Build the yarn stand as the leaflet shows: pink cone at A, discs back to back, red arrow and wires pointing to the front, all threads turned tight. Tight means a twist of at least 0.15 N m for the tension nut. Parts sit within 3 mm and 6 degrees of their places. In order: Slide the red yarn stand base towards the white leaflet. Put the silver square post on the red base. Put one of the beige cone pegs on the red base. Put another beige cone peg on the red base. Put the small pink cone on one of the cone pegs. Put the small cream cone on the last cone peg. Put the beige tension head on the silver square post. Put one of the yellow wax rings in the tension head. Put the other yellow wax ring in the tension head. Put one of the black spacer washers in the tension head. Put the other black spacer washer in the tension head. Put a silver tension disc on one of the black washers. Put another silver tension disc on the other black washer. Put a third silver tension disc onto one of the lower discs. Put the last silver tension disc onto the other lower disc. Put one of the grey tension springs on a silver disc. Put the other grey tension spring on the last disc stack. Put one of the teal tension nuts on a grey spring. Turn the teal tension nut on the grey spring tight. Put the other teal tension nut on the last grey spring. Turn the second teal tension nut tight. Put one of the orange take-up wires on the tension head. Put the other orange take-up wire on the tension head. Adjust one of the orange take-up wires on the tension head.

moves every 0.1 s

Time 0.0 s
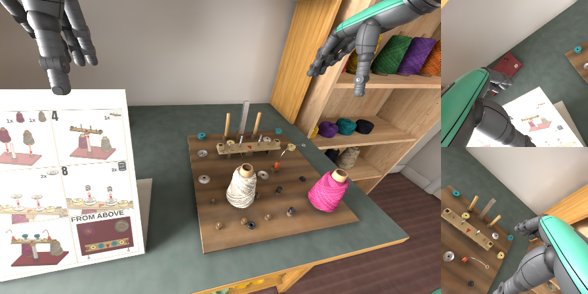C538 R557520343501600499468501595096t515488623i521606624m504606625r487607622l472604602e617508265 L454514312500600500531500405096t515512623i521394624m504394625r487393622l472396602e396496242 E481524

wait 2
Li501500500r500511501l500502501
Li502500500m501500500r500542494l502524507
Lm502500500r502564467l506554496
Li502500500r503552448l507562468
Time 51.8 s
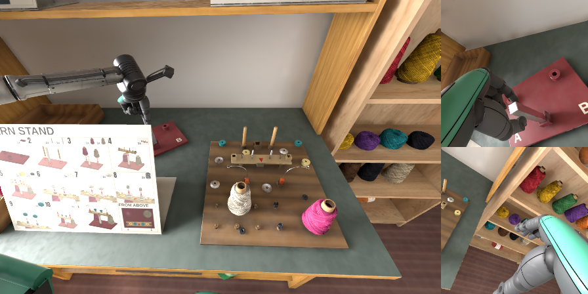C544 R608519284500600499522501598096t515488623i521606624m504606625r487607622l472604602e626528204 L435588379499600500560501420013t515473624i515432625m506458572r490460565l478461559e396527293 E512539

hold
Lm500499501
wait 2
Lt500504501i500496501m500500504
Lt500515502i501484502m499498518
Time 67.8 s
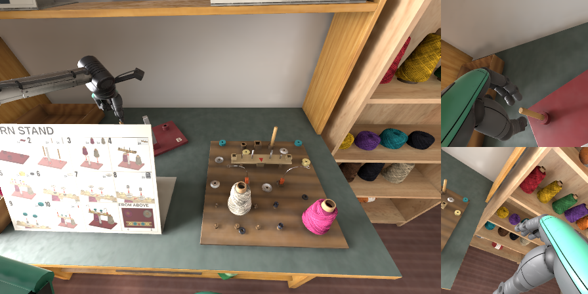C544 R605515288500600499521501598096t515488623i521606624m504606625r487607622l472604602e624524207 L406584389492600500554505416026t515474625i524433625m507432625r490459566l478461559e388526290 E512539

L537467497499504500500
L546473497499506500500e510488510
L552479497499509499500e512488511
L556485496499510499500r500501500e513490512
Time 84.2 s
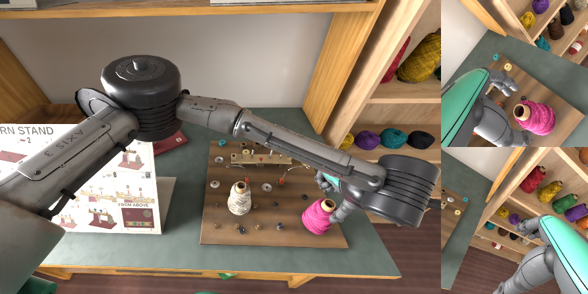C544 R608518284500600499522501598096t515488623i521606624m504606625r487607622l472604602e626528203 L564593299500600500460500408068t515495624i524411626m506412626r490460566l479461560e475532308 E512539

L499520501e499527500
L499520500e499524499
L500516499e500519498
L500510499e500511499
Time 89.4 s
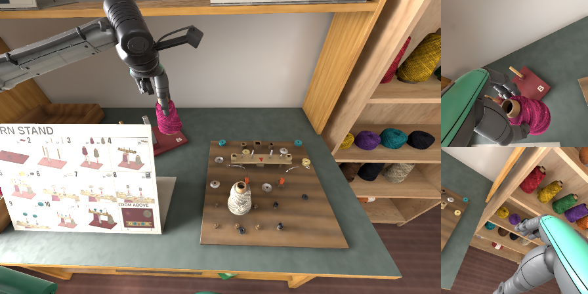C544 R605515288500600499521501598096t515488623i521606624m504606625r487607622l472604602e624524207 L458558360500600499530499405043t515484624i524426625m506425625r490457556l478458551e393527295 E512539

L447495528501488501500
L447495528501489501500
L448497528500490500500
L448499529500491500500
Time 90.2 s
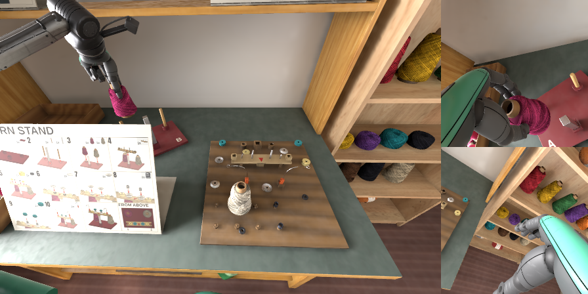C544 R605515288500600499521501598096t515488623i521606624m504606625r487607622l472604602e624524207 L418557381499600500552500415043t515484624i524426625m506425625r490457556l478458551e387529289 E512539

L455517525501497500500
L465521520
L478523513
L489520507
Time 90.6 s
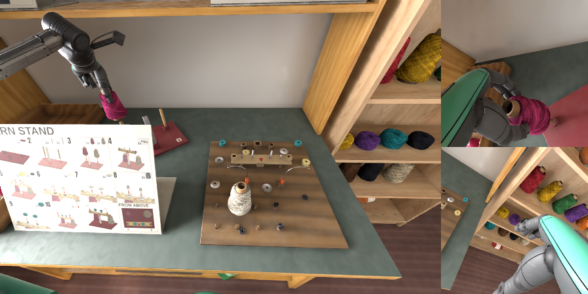C544 R605515288500600499521501598096t515488623i521606624m504606625r487607622l472604602e625525208 L403566389500600500554500416043t514484624i524426625m506425625r490457556l478458551e388530289 E512539

L496514502
hold
hold
Lt502484498
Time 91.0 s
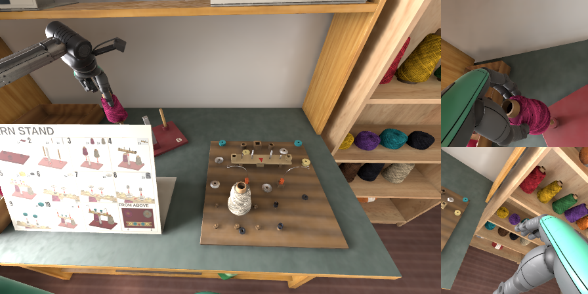C544 R608519284500600499522501598096t515488623i521606624m504606625r487607622l472604602e626528204 L406573388500600500554500416043t515484624i524426625m506425625r490457556l478458551e390535287 E512539

hold
L501500500
L501503501
L501507501
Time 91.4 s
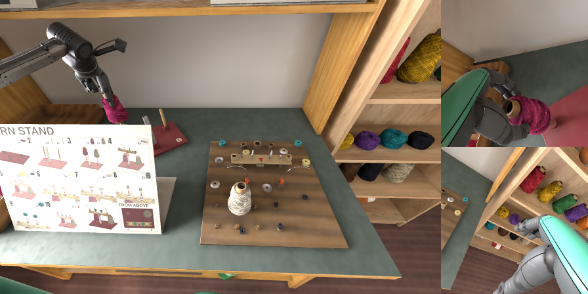C544 R608519284500600499522501598096t515488623i521606624m504606625r487607622l472604602e626528204 L406574388500600500553501416043t515484625i524426626m506425625r490457556l478458551e390535287 E512539

L501512500
L501516500
L500523500
L500529500
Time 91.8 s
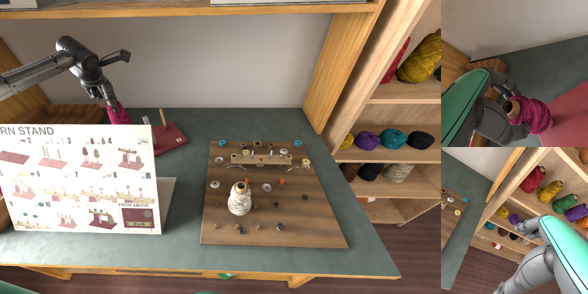C544 R608519284500600499522501598096t515488623i521606624m504606625r487607622l472604602e626528204 L406580388500600500553500415043t515484625i524426626m506425625r490457556l478458551e390537287 E512539

L499533500
L500534500
L500532500
L501528499501500499500e500504500
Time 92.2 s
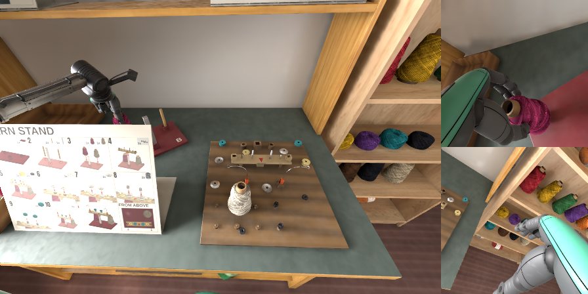C544 R605515288500600499521501598096t515488623i521606624m504606625r487607622l472604602e624525208 L403591390500600500554500416043t515484625i524426626m506425625r490457556l478458551e387537288 E512539

L500521499
L500515499
L500510500
L500508500t501488498i499505499m500506498
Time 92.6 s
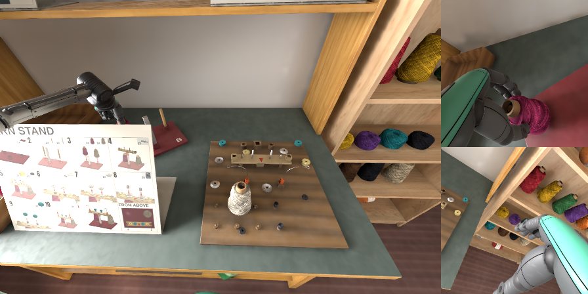C544 R608518284500600499522501598096t515488623i521606624m504606625r487607622l472604602e626528203 L407601388501600501553500415043t515484625i524426626m506425625r490457556l478458551e390541287 E512539

L500504500t500496500i500502500m500502500
Lt500501500i500499500m500499500
Lt500501500i500499500m500499500
Lt500502500i500498500m500498500
Lt500502500i500498500m500498500
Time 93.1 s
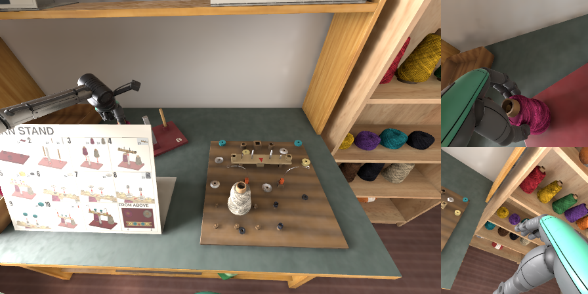C544 R608519284500600499522501598096t515488623i521606624m504606625r487607622l472604602e626528204 L406601388501600501553500416047t515486625i525424626m506423626r490457556l478458551e390541287 E512539

Lt500505500i500493500m500494500r500501501l500501501
Li499492500m500493500r500503503l500500503
Lt500503500i499494500m500495500r500502506l500501504
Lr500501504l501502506
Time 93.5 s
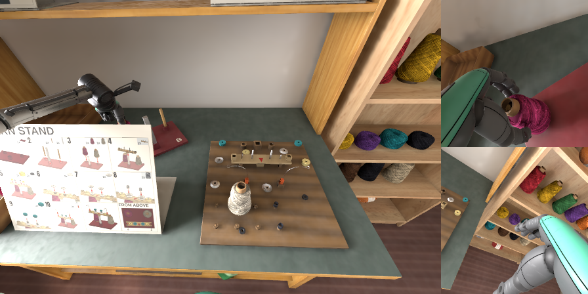C544 R608518284500600499522501598096t515488623i521606624m504606625r487607622l472604602e626528203 L406602388501600501553500415059t515490625i524416626m506417626r490460560l478459554e390541287 E512539

Lr500500503
Lt500499500r500500502l500501502
Lr500500502l500500502
Lr500500502
Lr500500502
Lr500500502
L500499500r500500502
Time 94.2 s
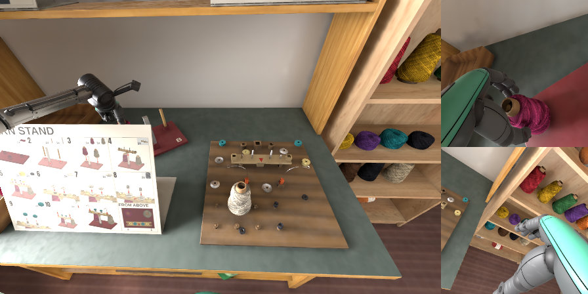C544 R608518284500600499522501598096t515488623i521606624m504606625r487607622l472604602e626528203 L406602388501600501553500416058t515490625i524416626m506416626r490460565l478460559e390541287 E512539

L501498501l501501501
L501497501t500496500i500504500m500505500
hold
Lt500496500i500505500m500506500
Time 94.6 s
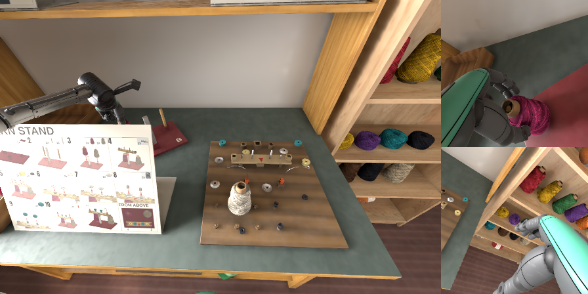C544 R608519284500600499522501598096t515488623i521606624m504606625r487607622l472604602e626528203 L407601389501600501553500415052t515487625i524419626m506421626r490460566l479461560e390541287 E512539

Lt500496500i500505500m500506500
Lt500496500i500505500m500506500
Lt500496500i500506500m500506500
Lt500501500i500506500m500500499
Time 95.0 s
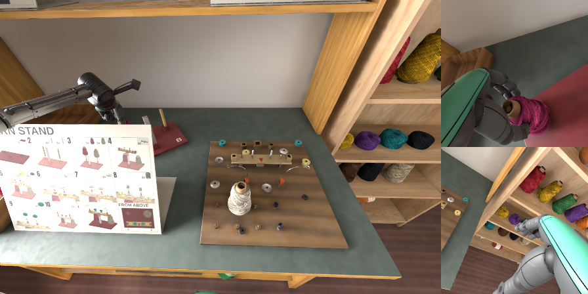C544 R608518284500600499522501598096t515488623i521606624m504606625r487607622l472604602e626528203 L407601389500600501553500415045t515485625i524425626m506425626r490460566l479461560e390541287 E512539

Li500506499
Lt500495499i500502499m500504499l500500499
Lt500487498i500503499m500507499r500499498l500500498
Lt501482497i499505499m500509498r500500497l501500497
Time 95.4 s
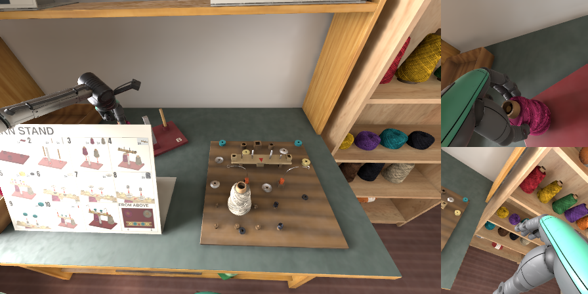C544 R608518284500600499522501598096t515488623i521606624m504606625r487607622l472604602e626528203 L407601389500600501553500416043t515485624i524427625m506426625r490460565l479461559e390541287 E512539

hold
L500498499i499507499m500509498r500500497l501499497
L500497499r500500497
L499497499l500500498
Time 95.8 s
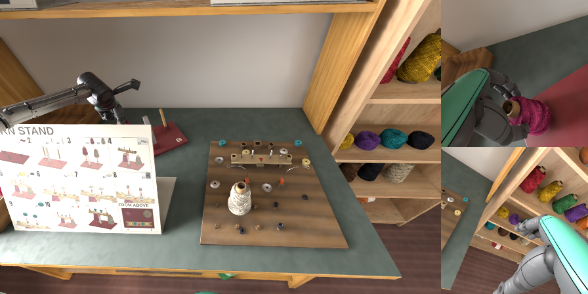C544 R605515288500600499521501598096t515488623i521606624m504606625r487607622l472604602e624524208 L403597390500600501554500416042t515484624i524427625m506426626r490460562l479460556e387538289 E512539

L499500499r500500497l500500498
L499502499t501492500i499504500m500505499r500500499l500500499
Lt500499500i499500500m500501500r500500501l500500501
Lt500501500i500499500m500499500
Lt500501500i500498500m500498500
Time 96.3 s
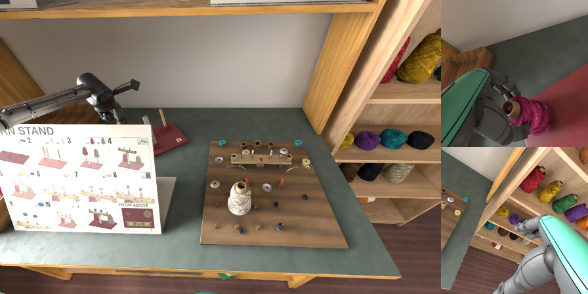C544 R608519284500600499522501598096t515488623i521606624m504606625r487607622l472604602e626528203 L406601388501600501553500415045t515486625i523426626m506425626r490460561l479461555e390541286 E512539

Lt500502500i500498500m500497500
Lt500502500i500497500m500497500
Lt500506500i500492500m500493500r500500502l501500502
Lt500504500l500500502
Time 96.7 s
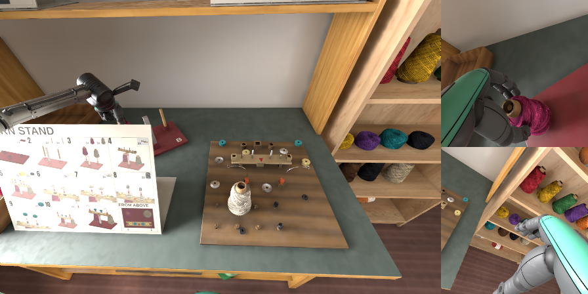C544 R608518284500600499522501598096t515488623i521606624m504606625r487607622l472604602e626528203 L406601388500600501553500416052t515488625i524422626m507421626r490460562l479461556e390541286 E512539

Lt500502500r500500503
Ll500500502
Lr500500502
hold
Ll500500501
Lr500500501
hold
L500499500t500502500i500497500m500497500
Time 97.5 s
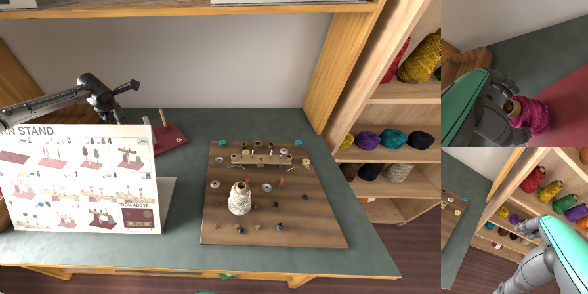C544 R608518284500600499522501598096t515488623i521606624m504606625r487607622l472604602e626528203 L406601388501600501553500415058t515490625i524417626m507417626r490460566l478461559e390541286 E512539

L500494500t500504500i500495500m500495500
L501488500t500504500i500495500
L505479499
L512473497
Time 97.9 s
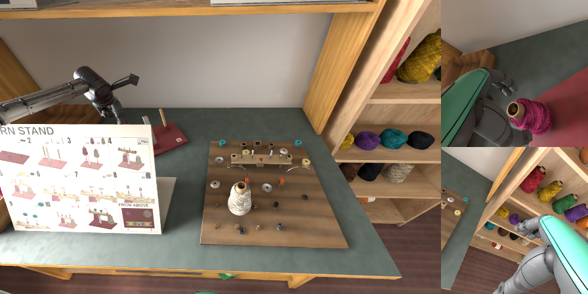C544 R605515288500600499521501598096t515488623i521606624m504606625r487607622l472604602e624524208 L403593390501600501554500416067t515494625i524412626m507412626r490460566l478461559e387537288 E512539

L524469492499502500500
L535469488499504500500
L543472484500508500500
L547475481500512501500e498492498
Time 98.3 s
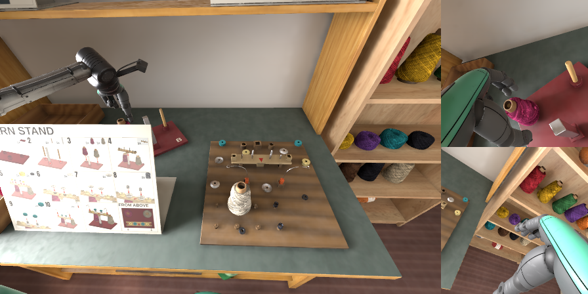C544 R608519284500600499522501598096t515488623i521606624m504606625r487607622l472604602e626528203 L419585384500600501549501413067t515494625i524412626m507412626r490460566l478461559e389538286 E512539

L548478477500517501500
L549480476499519500500
L549483474499521499500
L549485473499523500500
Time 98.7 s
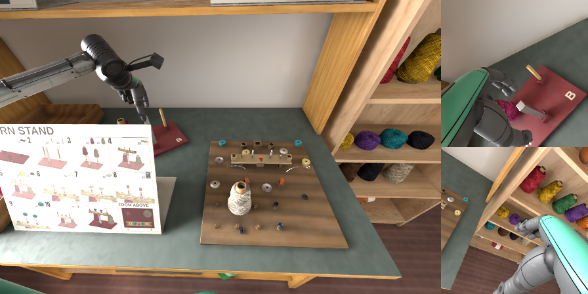C544 R608518284500600499522501598096t515488623i521606624m504606625r487607622l472604602e626528203 L438577374500600501526501403067t515494625i524412626m507412626r490460566l478461559e388536285 E512539

L548487471499525500500
L547488470499526500500
L546489470500527499500e498495498
L545491469500527499500
